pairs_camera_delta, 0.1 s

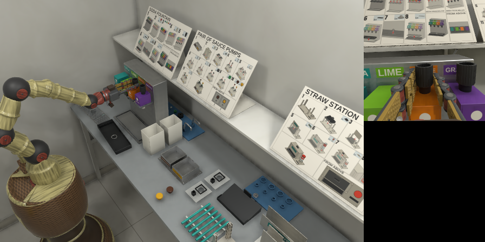R -285 -220 1855, 80 -41 44, 60 51 -61, 34. Base. Camera 1398, -2 -76 -65

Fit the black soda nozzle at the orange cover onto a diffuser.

position x=-5 y=+0 z=-4 rotation rx=+0.0 ry=+0.4 rz=+0.3 grip=-5 | base forward=+0 left=+0 turn_left=+0.0
